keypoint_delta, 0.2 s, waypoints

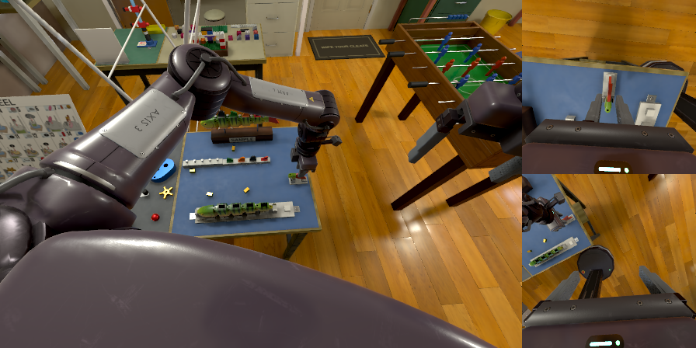R 308 272 181, 0 100 0, 95 0 -30, 110. L 138 623 388, 0 100 0, 7 0 -100, 24. Base. Head 18 59. Camera 1500, 0 86 51, 100 0 0

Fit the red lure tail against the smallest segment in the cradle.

R500500500500500500500500500 L500521500 B500500500
